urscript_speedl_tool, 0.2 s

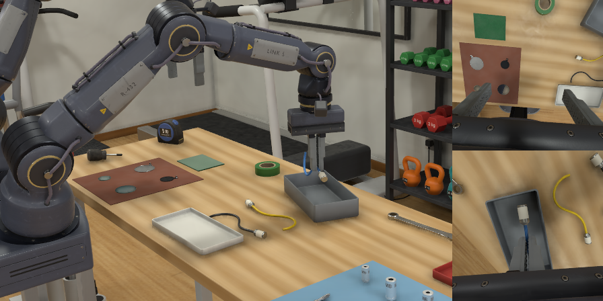R 160 522 1507, 0 100 0, -99 0 -11, 3. L -114 353 1684, 0 100 0, 55 0 -84, 110. Camera 623, -2 30 95, 100 6 0

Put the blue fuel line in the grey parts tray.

speedl(in_tool([0.006, 0.002, 0.114, 0.00, 0.00, 0.00]), a=5) # right
rq_move(255) # right
speedl(in_tool([0.000, 0.000, 0.000, 0.00, 0.00, 0.00]), a=5) # left
rq_move(0) # left
